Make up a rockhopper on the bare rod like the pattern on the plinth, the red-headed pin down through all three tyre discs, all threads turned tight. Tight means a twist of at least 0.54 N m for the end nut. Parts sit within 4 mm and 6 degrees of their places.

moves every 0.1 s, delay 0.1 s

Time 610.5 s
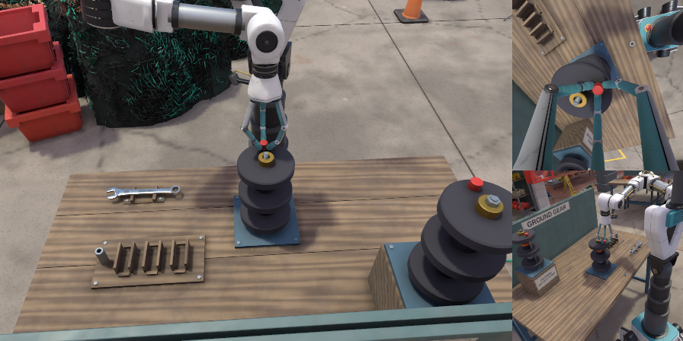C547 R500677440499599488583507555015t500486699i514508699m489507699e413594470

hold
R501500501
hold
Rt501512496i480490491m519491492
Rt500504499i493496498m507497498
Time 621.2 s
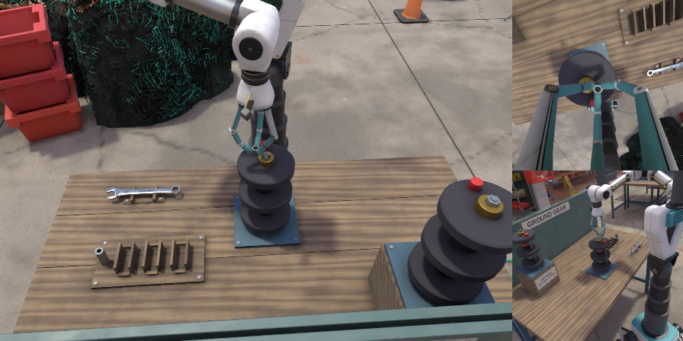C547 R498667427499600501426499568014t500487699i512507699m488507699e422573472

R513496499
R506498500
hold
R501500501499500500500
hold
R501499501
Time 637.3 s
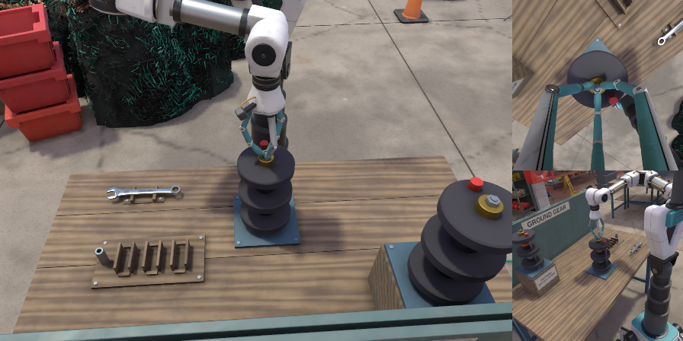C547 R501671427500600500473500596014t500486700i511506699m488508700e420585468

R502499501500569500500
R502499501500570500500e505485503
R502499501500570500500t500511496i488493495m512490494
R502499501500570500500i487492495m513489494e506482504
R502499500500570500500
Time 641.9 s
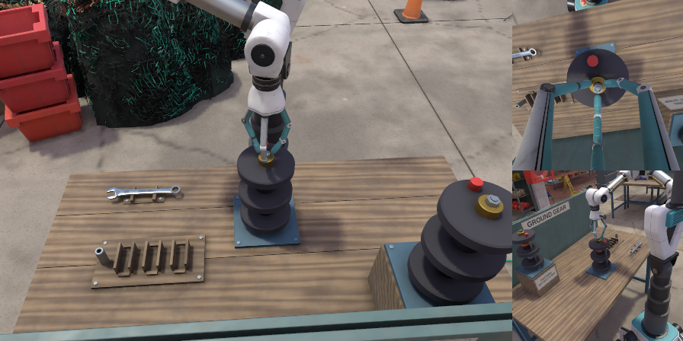C547 R501671427500600500591500458028t500479700i518510700m482510700e426571471

R501499501500427500500
R501499501500427500500e492518496
R502499501500427500500
R501499500500427500500e494516497
R501499500500427500500
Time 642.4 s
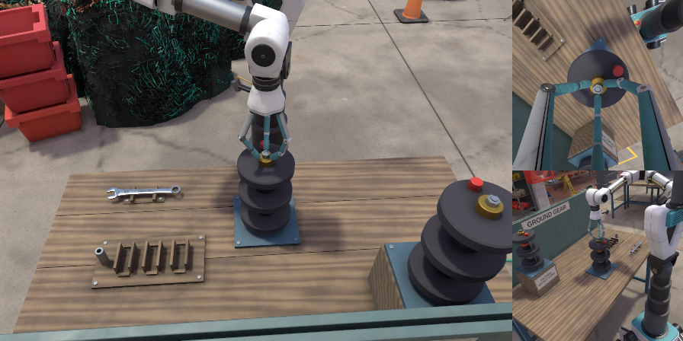C547 R501671427500600500585500552028t500479700i518510700m482510700e422577470

R501499501500428500500e496514497
R502499501500428501500
R502499501499427500500e496512498
R502500501499431500500t500504500i497499500m503498500
R501499501500451500500t500506500i495498500m505497500
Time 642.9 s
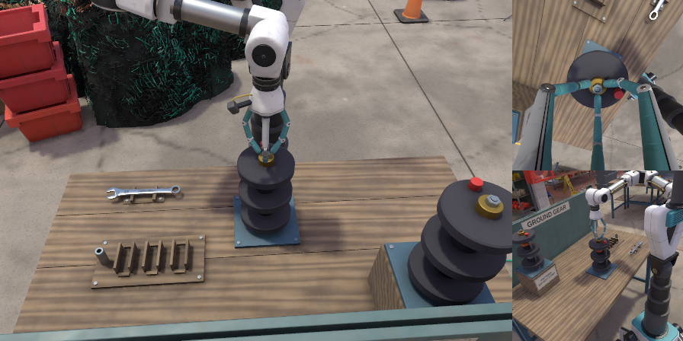C547 R501671427500600500493500600028t500479700i518510700m482510700e421584468

hold
Rt500506500i496497500m505497500
Rt500501500i496497500m505497500
Ri496497500m501500500
Rt500505498i496498498m505497498
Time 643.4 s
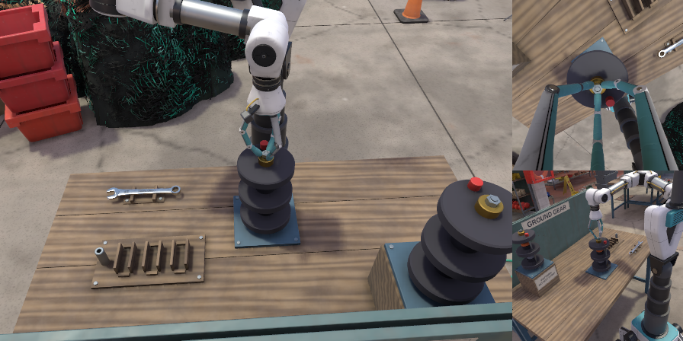C547 R501671427500600500452500588015t500486700i512507699m487508700e420586468

Rt500512496i490495496m512493495
Rt500513496i488494495m514492494
Ri488493495
Rm513491494
R501499501t500510497
Rm512491495
hold
R501499501500504500500
R501499501500524500500
R501499500500547500500e501491502
R501499500500564500500
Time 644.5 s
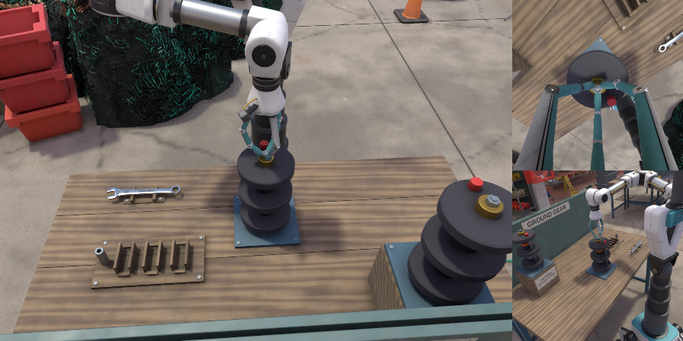C547 R501671427500600500474500597014t500486700i511506699m488507700e420585468

R501499500500571500500e503485503
R501499500500573500500t500511496i487493495m514490494
R501499500500573500500e505485503
R501499500500573500500t500512496i486491494m515488493
R501499500500573500500t500513496i483490493m517487493e506485503
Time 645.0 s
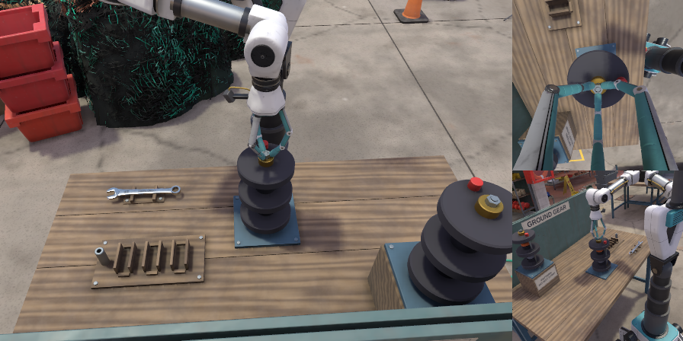C547 R501671427500600500565500576014t500487699i511507699m488508700e421580469

R501499500500573500500m518487492
R501499500500573500500i482490492e508482504
R501499500500573500500
R501499500500573500500t500513495m517487492e510480505
R500499500500573500500
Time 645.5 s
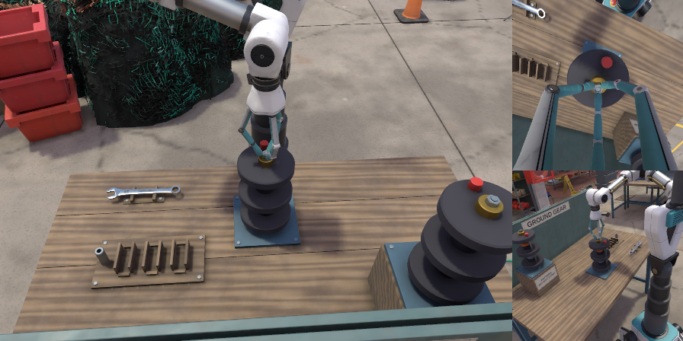C547 R501672427500600500597500478014t500487699i512507699m489508700e424573471

R500499500500573500500e511479506
R500499500500573500500
R500499500500573500500e515477507
R500499500500572500500
R500499500500572500500e518476508
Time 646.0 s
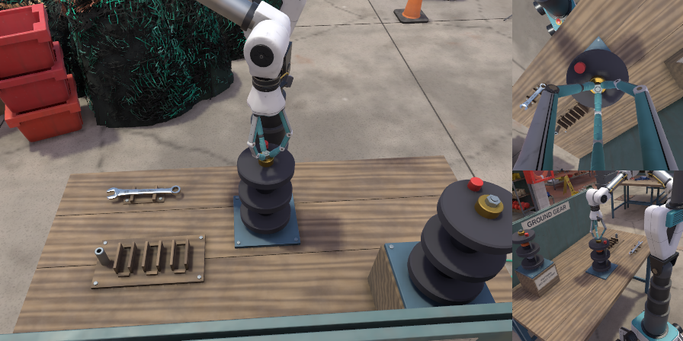C547 R501672427500600500515500401014t500487699i512506699m489507699e431562474

R500499501500573500500i481492493m515487493
R500499501500573500500e523476510
R500499501500573500500
R500499501500573500500e529476511
R501499501500573500500
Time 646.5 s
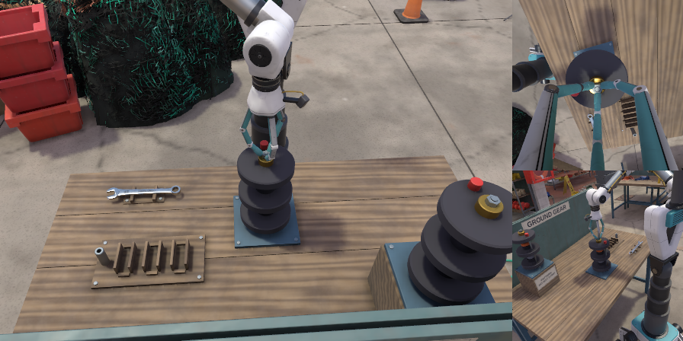C547 R501672427501600500419500441014t500486699i511506699m488506699e441551478

R501499501500569500500t500511497i486494495m512491495e534478512
R501499501500549500500t500504499i496498499m504497499
Rt500499500i501500500m500501500
Rt500499500i502500500m499501500
Rt500498500i502501500
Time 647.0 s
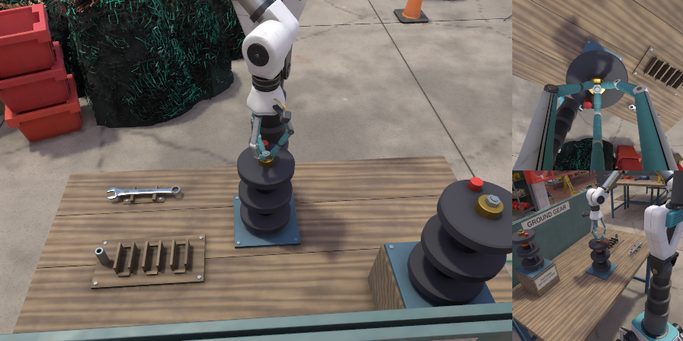C547 R501672427500600499400500502017t500484700i513507699m487507700e450545482

R501499501t500498500i502502500m498501500
Rt500496500i504503500m496502500
Rt500496500
Rt500498500
Ri501501500m499501500
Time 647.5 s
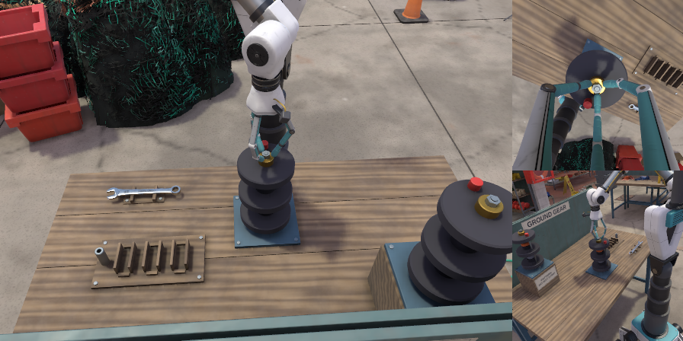C547 R501672427500600499400500502027t500480700i517510699m482510700e450545482

R502499501500496500500
R501499501500476501500
R501499501500453501500e477516489
R501500501500436501500
R501499500500429500500e469525487
R501499500500428500500
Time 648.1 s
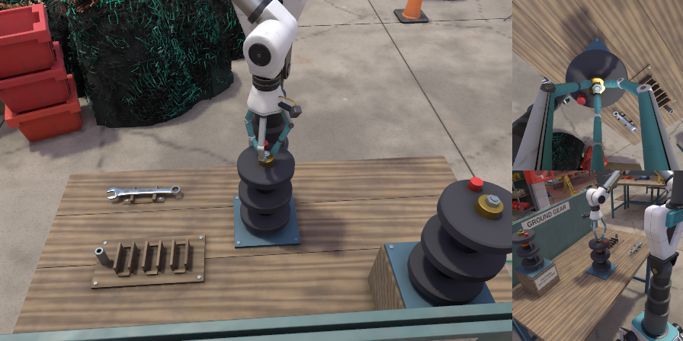C547 R501672427500600500409500459027t500480700i517510699m482510700e443549479

R501499500500427500500e474526489
R501499501500427500500
R502500501500427500500e479525490
R502500501500428501500
R502499500500428501500e485523492
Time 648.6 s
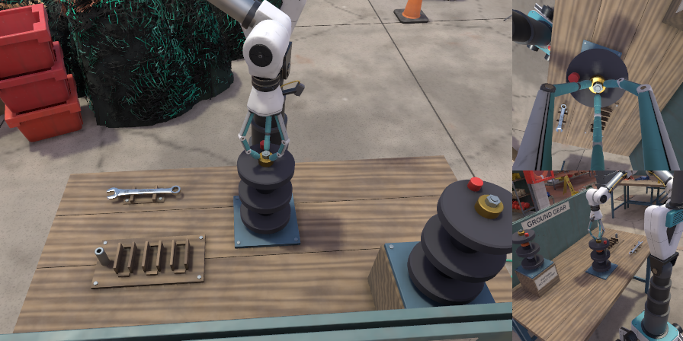C547 R501672427500600500494500400027t500480700i517510699m482510700e432560475

R501499501500428501500
R501499501500427500500e486522494
R501499501500427500500
R501499501500427500500e490520495
R502499501500428501500
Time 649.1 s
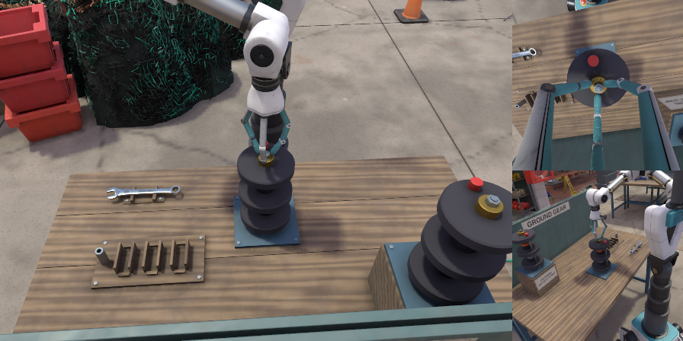C547 R501672427500600500586500449027t500480700i517510699m482510700e425570472

R502500501500427501500e494518495
R501499501500427501500
R501499500500427500500e493518496
R501499500500428500500
R501499500500428500500e495515497
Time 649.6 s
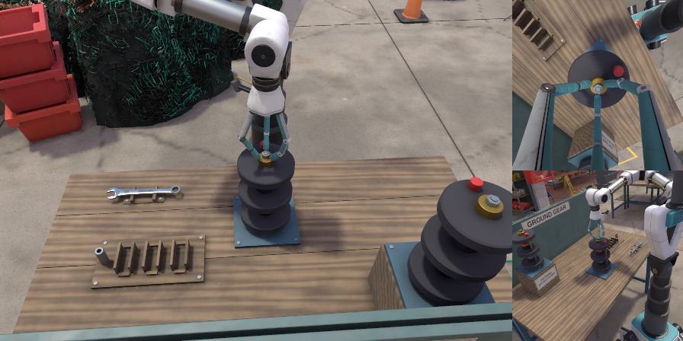C547 R501672427500600500585500552027t500480700i517510699m482510700e422578470

R502500501500427500500
R502499501499427500500e496512498
R502500501499427500500
R501499501499431500500t500503500i498498500m503498500
R501500501500451501500t500505500i496497500m505497500
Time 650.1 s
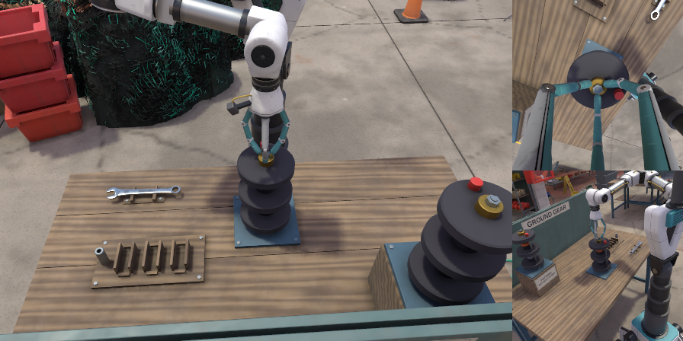C547 R501672427500600500493500600027t500480700i517510699m482510700e420584468

R501499501t500505500m505497500
Rt500505500i496498500m505497500
R502499501500499500500t500505500i496498500m501500499
Rt500501500i496498500
Rt500500499i499500500
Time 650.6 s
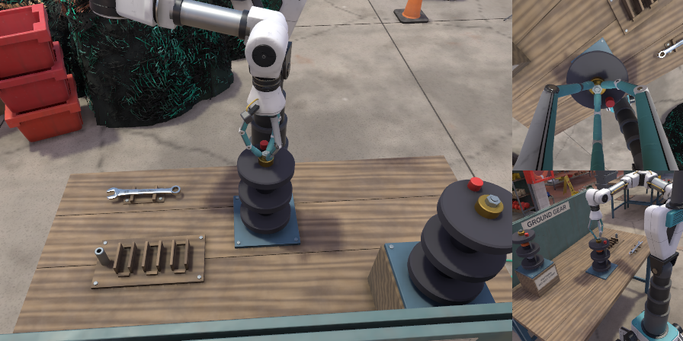C547 R501672427500600500452500588017t500485700i512507700m486508700e420587468

Rt500507497i494496497m510494497
Rt500512496i489493495m515491495
Ri488493495
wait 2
R501499501500523500500e501494501
R501499501500547500500m513491496
R501499501500565500500e502486503
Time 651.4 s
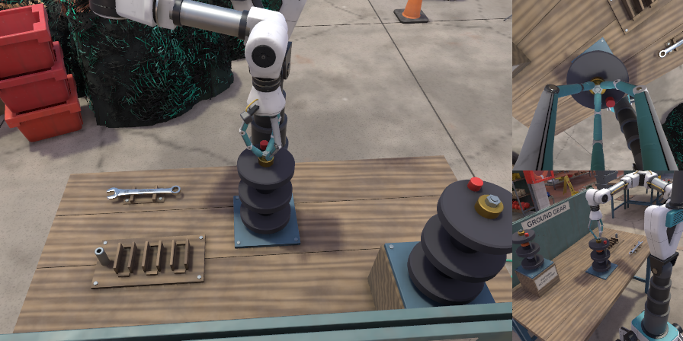C547 R501672427500600500457500590014t500487699i511506699m488508699e420587468

R501499501500569500500
R501499500500569500500e503486503
R500499500500570500500
R501499500500570500500t500511497i486494495m513490495e505485503
R501499501500570500500i485493494m514488494
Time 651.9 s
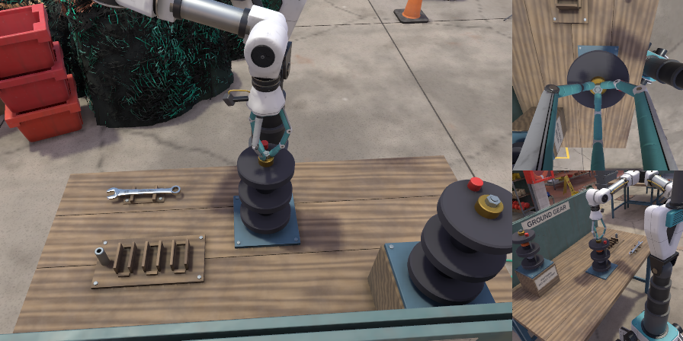C547 R501672427500600500552500585014t500487699i511506699m488508700e421581469

R501499501500570500500t500512496i483491493m516487493e506485503
R501499500500570500500t500513495i482490492m518486492e507484503
R501499500500570500500
R500499500500570500500e508483504
R500499500500570500500m517486492
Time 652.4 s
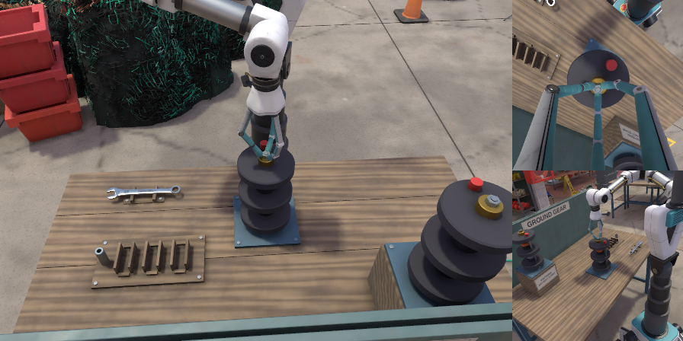C547 R501672427500600500600500497014t500488699i511507699m488508700e424574471

R500499500500570500500e511481505
R500499500500570500500
R500499500500570500500e513479506
R500499500500570500500
R500499500500570500500e517477507
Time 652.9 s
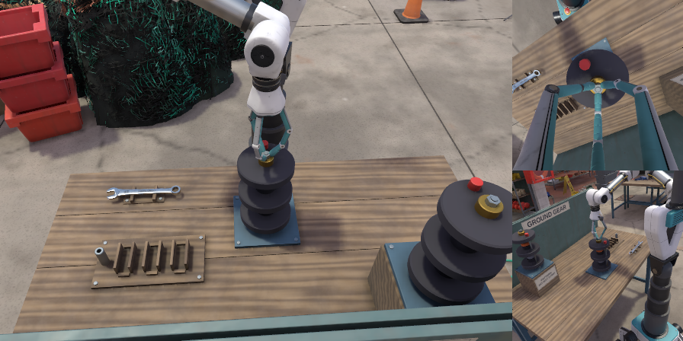C547 R501672427500600500548500412014t500487699i512506699m489508700e428566473

R500499500500570500500i480492492m516487493
R500499500500567500500e519478508
R500499501500554500500
R500499501500539500500
R500499501500527500500
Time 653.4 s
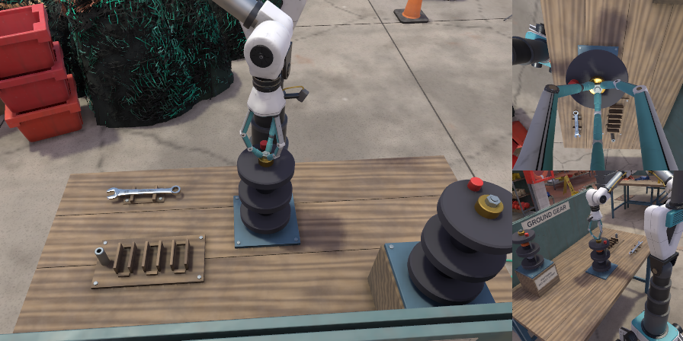C547 R501672427500600500447500415014t500487699i511506699m488507699e436556476

R500499501500523500500
R500499501500521501500e509492503
R500499501500521501500
R500499501500521500500
R500499501500522500500
